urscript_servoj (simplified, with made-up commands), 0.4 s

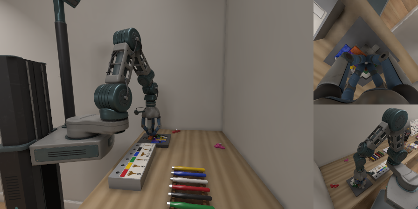R joints 28 -82 16 129 0 34 -17, 379 166 54, 0 0 -100, 32 95 0, 8, tips 0 -12 157, 14 0 157, 0 15 158, -14 0 157. Torso joints 578. Base. Camera 291 -711 340, 14 98 -13, 99 -14 -3
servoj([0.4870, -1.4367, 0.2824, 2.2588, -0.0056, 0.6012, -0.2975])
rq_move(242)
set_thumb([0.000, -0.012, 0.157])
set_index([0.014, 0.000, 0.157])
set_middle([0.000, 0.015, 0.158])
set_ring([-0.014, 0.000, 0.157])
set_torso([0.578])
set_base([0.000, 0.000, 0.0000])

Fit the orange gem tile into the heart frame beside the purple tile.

servoj([0.5071, -1.4583, 0.3208, 2.2471, -0.0052, 0.5745, -0.2950])
rq_move(255)
set_thumb([0.000, -0.002, 0.152])
set_index([0.000, 0.000, 0.150])
set_middle([0.000, -0.002, 0.149])
set_ring([0.000, 0.000, 0.150])
set_base([0.000, 0.000, -0.0001])
